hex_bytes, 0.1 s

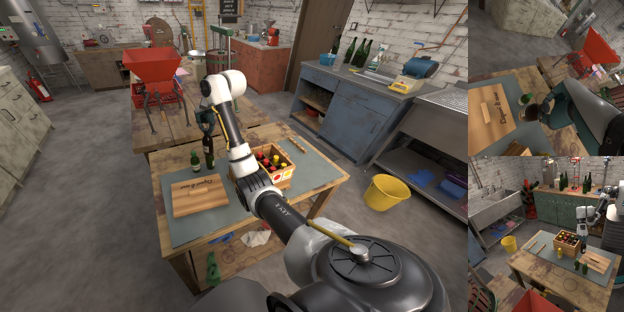R -101 376 562, -1 100 1, -83 -1 56, 9, tips 15 30 124, 15 63 126, 7 45 63, -10 42 57, -22 41 51. Base. Head -35 40. Camera 663, 1 67 74, 100 -2 0

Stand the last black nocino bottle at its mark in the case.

7777027E67FC7FA7A9FFF800800800800800800800800800800800800800800800800800800800800
